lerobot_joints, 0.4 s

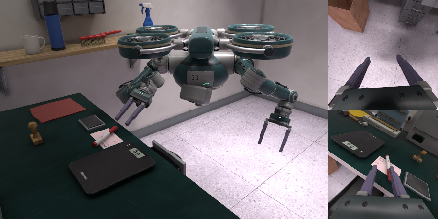R joints 48 42 -41 126 4 -106 -133, 458 -275 289, 80 -42 -42, -34 -90 26, 36. L joints 93 -2 120 125 -65 -93 26, 262 316 89, 41 -30 -86, -47 -88 9, 80. Torso joints 286. Camera 1268 18 715, -90 -15 -42, -15 99 -3
{"right_j1.pos": 48.3, "right_j2.pos": 42.2, "right_j3.pos": -41.0, "right_j4.pos": 126.3, "right_j5.pos": 3.9, "right_j6.pos": -105.8, "right_j7.pos": -133.2, "right_grip.pos": 45, "left_j1.pos": 93.0, "left_j2.pos": -2.4, "left_j3.pos": 120.3, "left_j4.pos": 124.7, "left_j5.pos": -65.1, "left_j6.pos": -92.9, "left_j7.pos": 26.4, "left_grip.pos": 100, "t1.pos": 285.8}

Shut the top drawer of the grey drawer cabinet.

{"right_j1.pos": 30.5, "right_j2.pos": 44.4, "right_j3.pos": -56.7, "right_j4.pos": 136.6, "right_j5.pos": -22.9, "right_j6.pos": -93.1, "right_j7.pos": -118.7, "right_grip.pos": 38, "left_j1.pos": 93.0, "left_j2.pos": -2.4, "left_j3.pos": 120.3, "left_j4.pos": 124.7, "left_j5.pos": -65.1, "left_j6.pos": -92.9, "left_j7.pos": 26.3, "left_grip.pos": 100, "t1.pos": 285.9}
